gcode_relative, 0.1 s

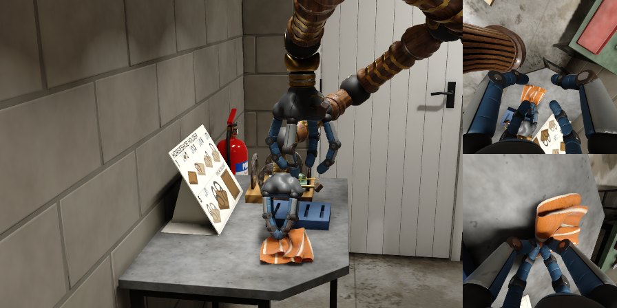R 548 -63 34, 1 42 -91, 71 64 30, 4, tips 0 -12 179, 12 3 180, 0 11 180, -12 -3 179. L 459 222 332, -1 3 -100, 29 96 2, 69, tips 0 45 179, 45 0 179, 0 -44 179, -45 0 178. Base. Camera 364 1432 682, 20 -94 -26, -98 -20 -3

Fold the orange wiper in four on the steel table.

T1 G91 G1 X-0.7 Y-4.5 Z-2.0 A0.0 B0.0 C0.0 S0.0
T2 G91 G1 X0.0 Y0.0 Z0.0 A0.0 B0.0 C0.0 S69.4
